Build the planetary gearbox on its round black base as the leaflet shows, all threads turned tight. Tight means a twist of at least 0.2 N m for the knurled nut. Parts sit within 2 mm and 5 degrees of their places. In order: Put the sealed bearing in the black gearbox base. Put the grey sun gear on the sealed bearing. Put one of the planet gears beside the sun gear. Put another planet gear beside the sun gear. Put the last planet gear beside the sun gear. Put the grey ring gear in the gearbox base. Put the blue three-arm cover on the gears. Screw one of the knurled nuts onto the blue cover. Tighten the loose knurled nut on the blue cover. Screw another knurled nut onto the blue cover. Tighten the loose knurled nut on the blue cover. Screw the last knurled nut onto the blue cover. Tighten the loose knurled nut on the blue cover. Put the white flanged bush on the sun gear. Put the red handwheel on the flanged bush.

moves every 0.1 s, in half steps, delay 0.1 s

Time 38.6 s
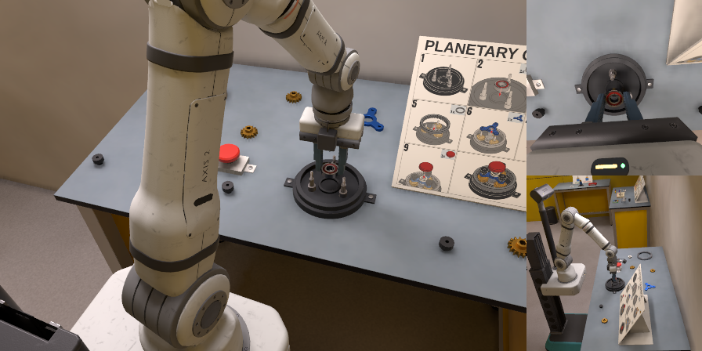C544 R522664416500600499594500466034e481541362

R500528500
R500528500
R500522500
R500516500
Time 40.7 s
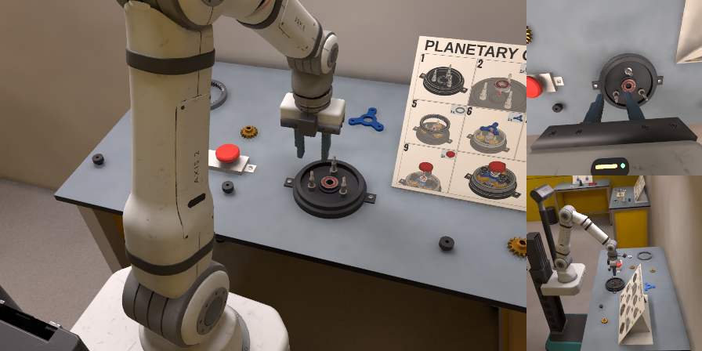C544 R511656421501600500594499466038e475539359

R407498541501500502500
R407498541
R409500540
R409500540
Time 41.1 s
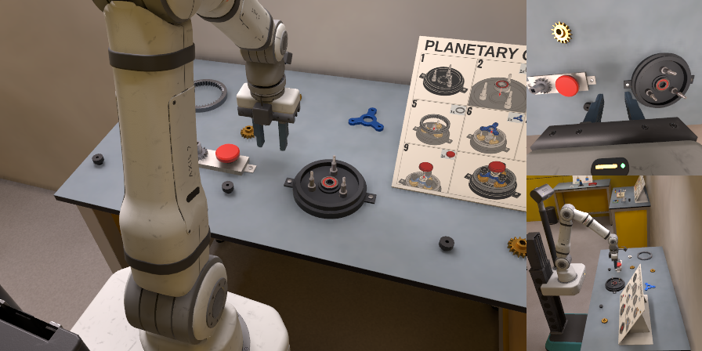C544 R491656430501600500594499466038e469539360

R407500541
R406502539
R407504541
R409506540
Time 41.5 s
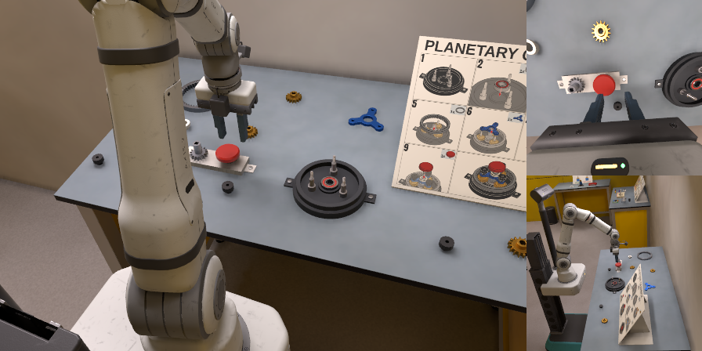C544 R471656438501600500594499466038e463540365

R412510538
R426520533
R448530523
R472532512
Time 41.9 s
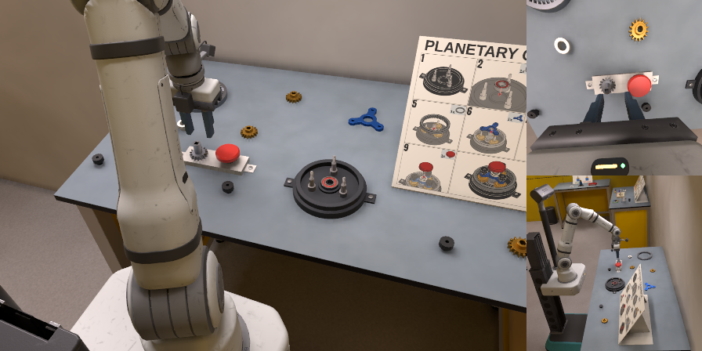C544 R453659446501600500594499466038e457543372

R489526505
R498516501
R500506500
hold
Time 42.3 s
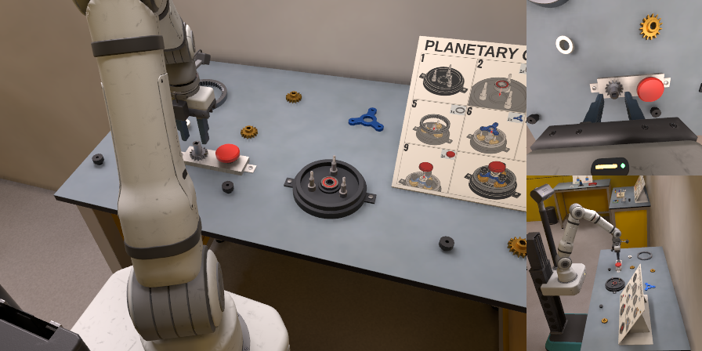C544 R451664447500600500594500466038e456545376

R500500500
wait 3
R500514500
R500530500
R500532500
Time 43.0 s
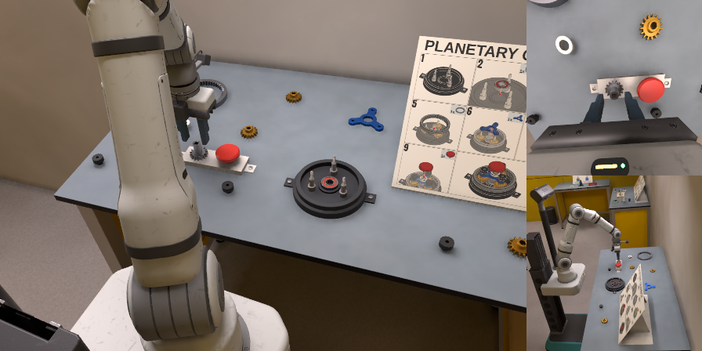C544 R451665447500600500594500466038e456545377

R500522500
hold
hold
R500500500500500500470
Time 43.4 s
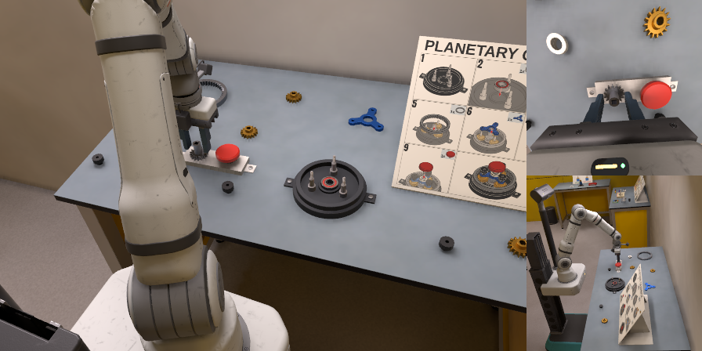C544 R451670447500600500594500466038e455547380

hold
hold
hold
hold
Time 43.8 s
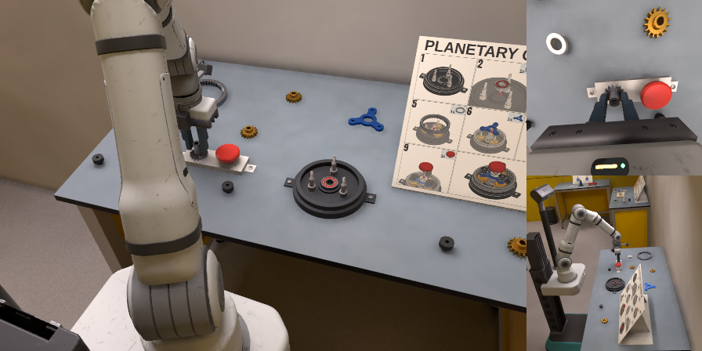C544 R451670447500600500594500466021e455547381

hold
hold
hold
R500484500
R500468500500498500500
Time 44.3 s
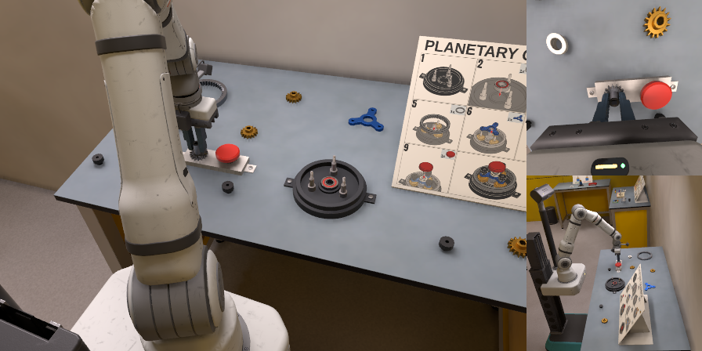C544 R451670447500600500594500466017e455547381

R503452498500486500500
R507440496500474500500
R516436492500468500500
R528438488500464500500
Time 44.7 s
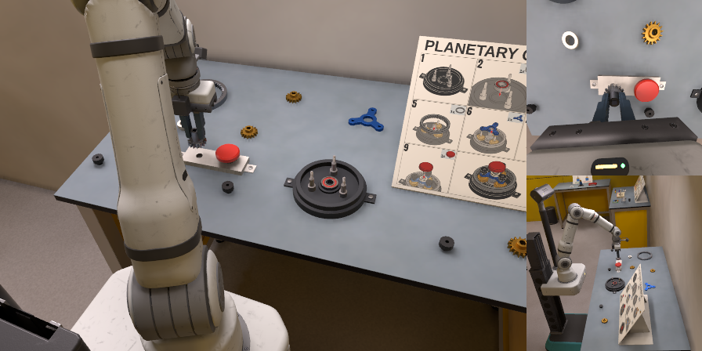C544 R452659447500600500598500479017e456544374

R539448483500464500500
R549460479500464500500
R555472475499466498500
R561482473499466498500
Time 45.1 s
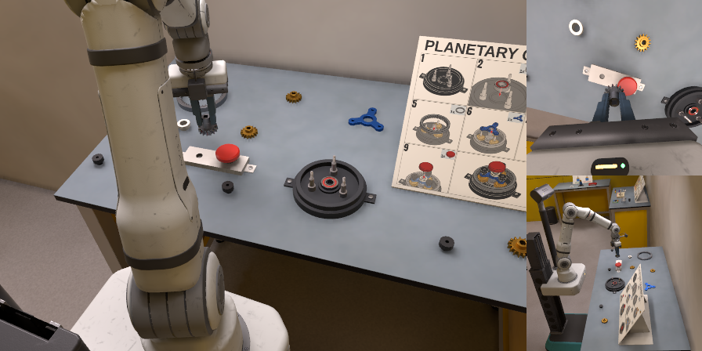C544 R461649443500600500600500507017e459540365

R563490475500464500500
R563496472500464500500
R563500472499464498500
R563502472499464498500
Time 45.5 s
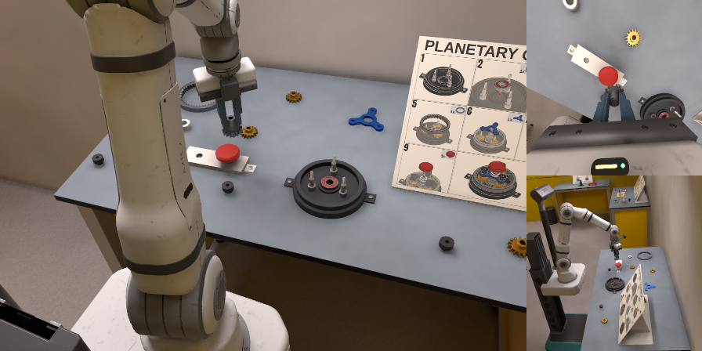C544 R475647436499600500594501533017e463538359

R563502472499466498500
R563500472502466499500
R563500472502464499500
R563500472499464498500
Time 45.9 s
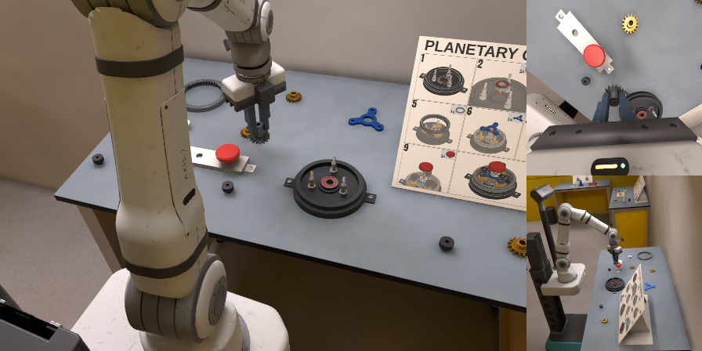C544 R489647430499600500582500557017e466538356

R564500474499464498500
R564500474500464500500
R563502472500466500500
R563504472499466498500
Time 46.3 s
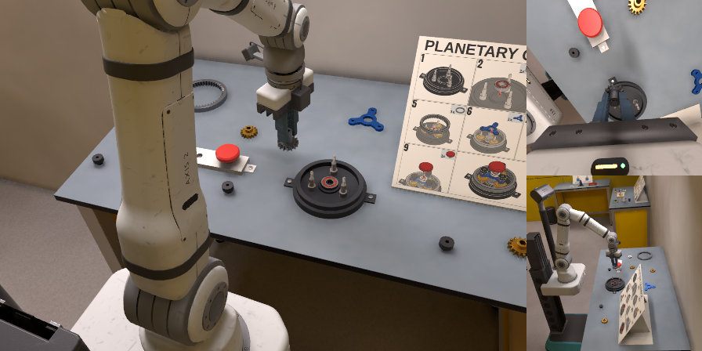C544 R503648424499600500564500577017e469537354

R563506472499464498500
R561510473499464498500
R555522475502470499500
R546536479502478499500
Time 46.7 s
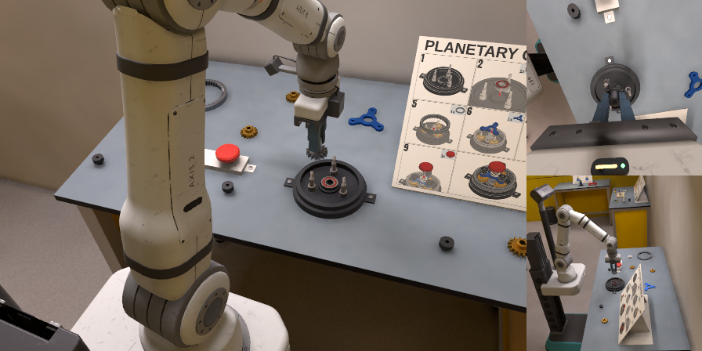C544 R517650418500600500541500591017e473538355

R527548487499488498500
R509550496
R498538501
R498522501
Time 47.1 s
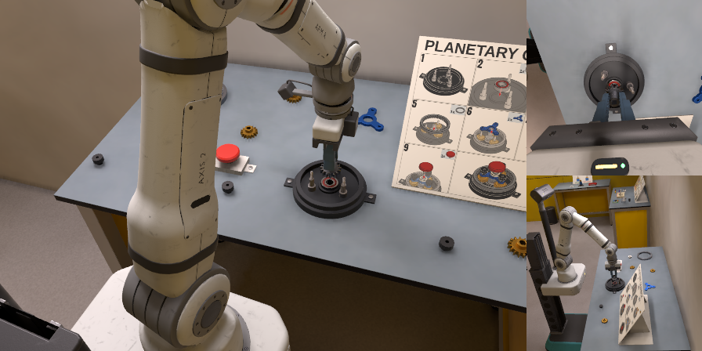C544 R522660416500600499534500594017e479540359

R500510500
hold
hold
hold
hold
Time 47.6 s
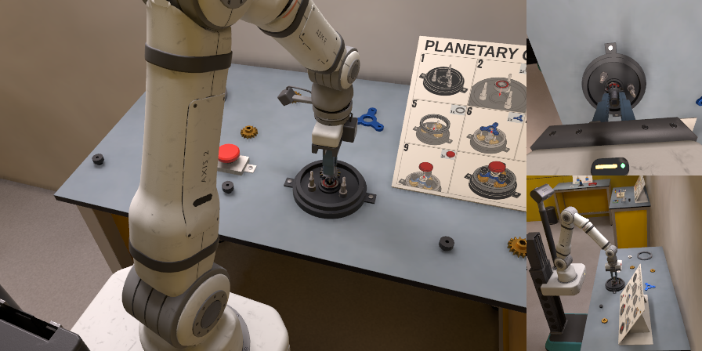C544 R522662416500600500534500594017e480541361

R499502498
R499508498
R500510500
R500510500
R500510500
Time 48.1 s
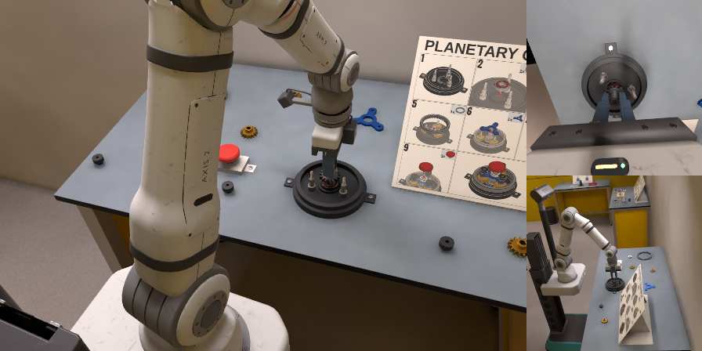C544 R521664416500600500534500594017e480541362

R500510500
R500510500
R499508498
hold
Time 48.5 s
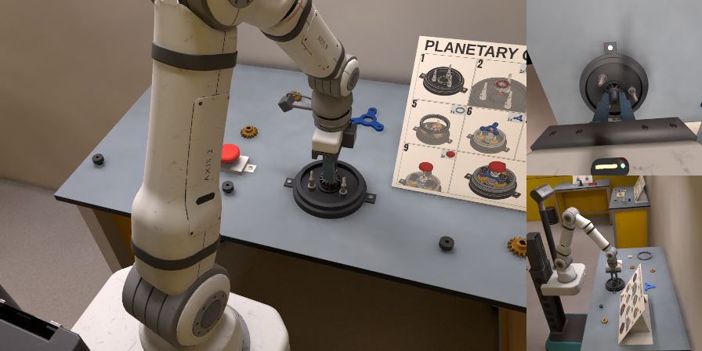C544 R522666416500600500534500594017e482542363

hold
R500502500500500500510
R500502500500500500509
hold
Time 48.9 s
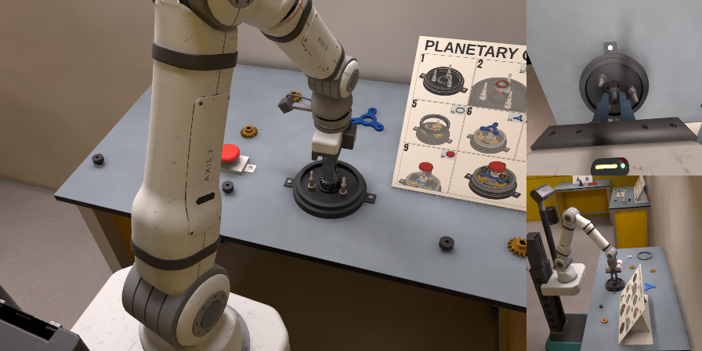C544 R521667416500600500534500594018e482542363

hold
R500492500
R500476500
R495462503500504500512
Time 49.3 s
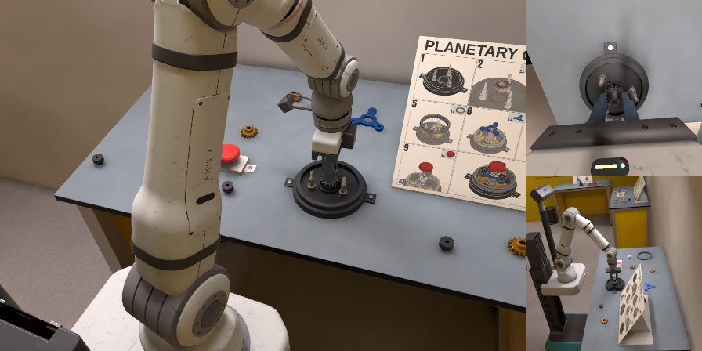C544 R521666416500600500534500594026e481542363

R488454511500512500500
R472460526500522500500
R454474543500530500500
R443490555501534502500
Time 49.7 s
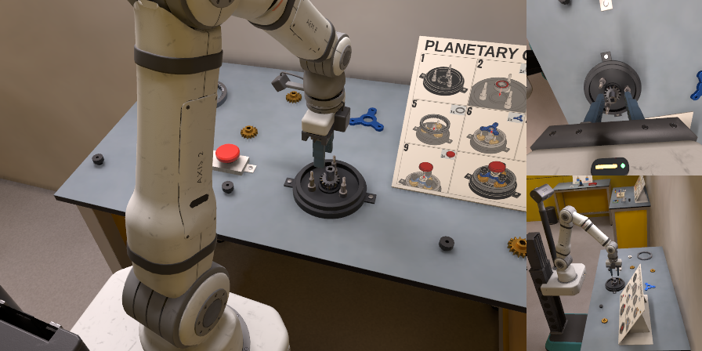C544 R517657420501600500545500589038e477540359

R440498562501534502500
R442500561500534500500
R443502562500534500500
R444502564501536502500
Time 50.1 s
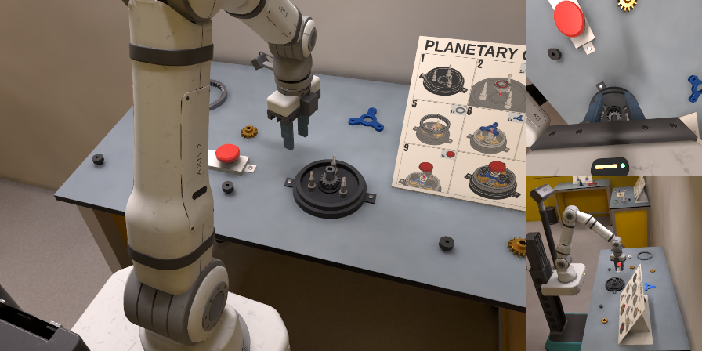C544 R504656433501600500567500574038e474541365

R448502566501536502500
R449502568501534502500
R449502568501534502500
R451504567501536502500
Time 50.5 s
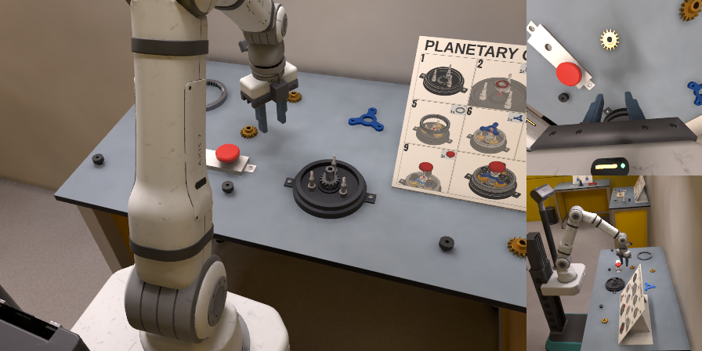C544 R493657448500600500584500554038e471544374

R452510569500536500500
R454522565500534500500
R460536558501534502500
R471544543501528502500
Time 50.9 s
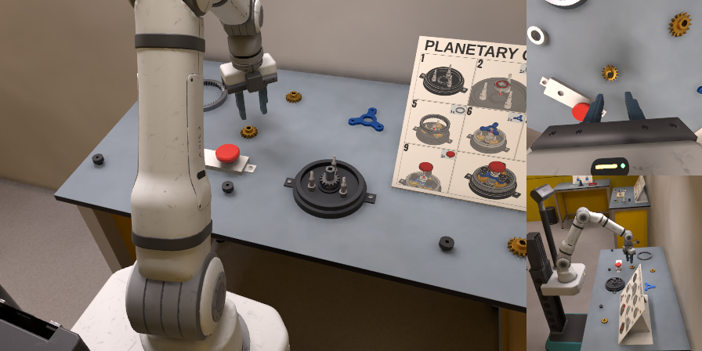C544 R483660463500600499596500530038e469550385

R482550524501518502500
R492544510502510499500
R498528504
R500516500
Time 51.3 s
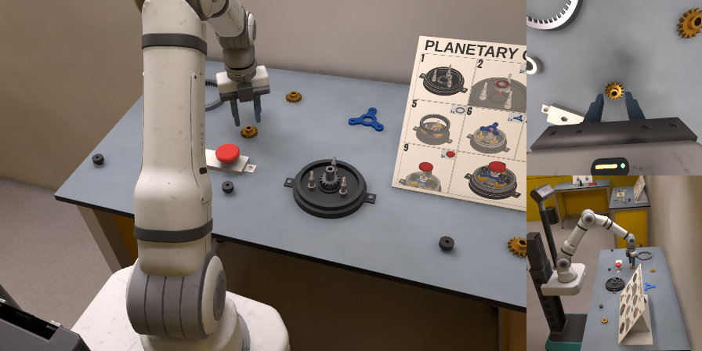C544 R479670468501600500599500517038e468555394

hold
hold
hold
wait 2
R499508498
